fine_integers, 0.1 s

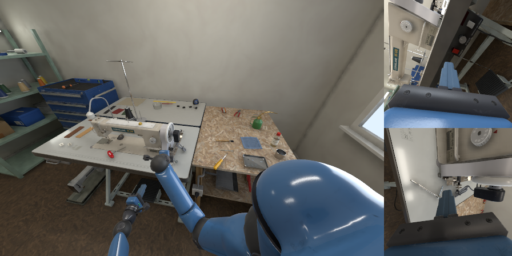R 629 -227 864, 65 -39 -65, 55 -34 76, 0. L 624 -49 717, 77 -63 -12, -25 -11 -96, 0. Camera 103 -49 1446, 68 -46 -57, -56 -83 0
62947,-22674,86403,20310,11441,5343,0,62441,-4933,71654,-11210,17583,-17469,0

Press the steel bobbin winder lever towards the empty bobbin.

62940,-22679,86336,20311,11443,5336,0,62450,-4936,71641,-11206,17584,-17468,0
